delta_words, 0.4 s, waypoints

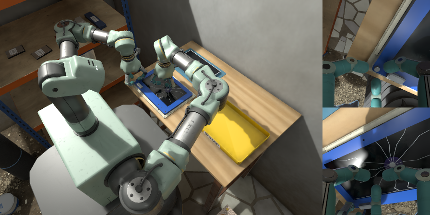R -48 788 700, -9 99 12, -29 9 -95, 24, tips 0 -20 132, 18 10 132, -17 10 132. L -192 798 737, 1 100 0, 99 -1 14, 28, tips 0 22 133, 19 -11 133, -19 -11 132. Base. Camera 1644, -6 82 58, 100 8 0

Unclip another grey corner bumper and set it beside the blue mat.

R left 7 down 14 away 2 tipaway 1 ccw 2 open 1t500500500i500500500m500500500 L right 1 down 7 near 1 tipaway 0 close 1t500499500i500500500m500500500 B500500500
